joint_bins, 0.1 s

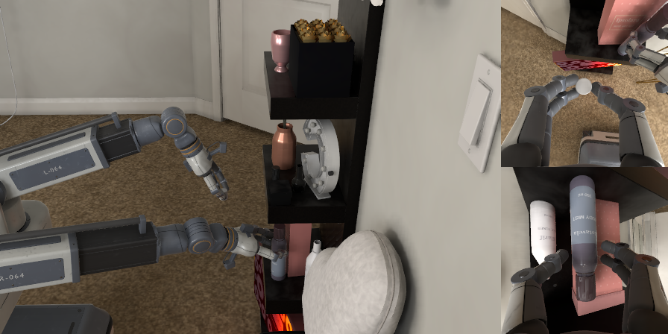R joints -21 84 148 16 -22 -108, 769 133 112, 78 41 -47, -47 88 -1, 48, tips 0 -33 145, 12 32 146, -12 32 146. L joints 11 104 64 3 -76 83, 625 271 193, 47 3 -88, 7 -100 0, 16, tips 0 17 145, 12 -16 146, -12 -15 146. Torso joints 186. Camera 677 -922 967, 2 86 -50, 100 -2 0

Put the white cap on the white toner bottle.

128 128 128 128 128 128 102 128 128 128 128 128 128 128 128 128 128 128 128 128 128 128 2 128 128 128 128 128 128 128 128 128 128
